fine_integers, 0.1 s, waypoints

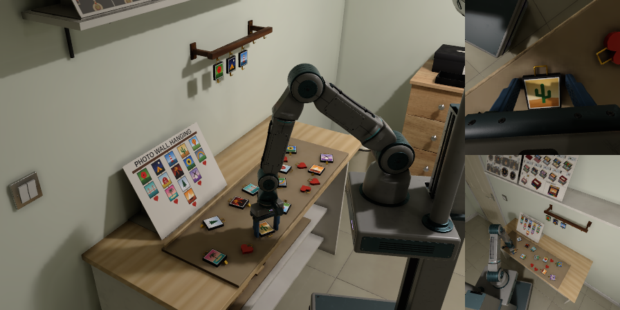R 454 56 26, 0 0 -100, 81 59 0, 71. Base. Camera 388 1290 1061, 13 -85 -50, -99 -14 -1
45393,5577,2627,14296,27967,-50,7081,0,0,0

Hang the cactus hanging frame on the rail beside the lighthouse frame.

45325,5601,2585,14303,27963,-53,7081,-7,-1,2
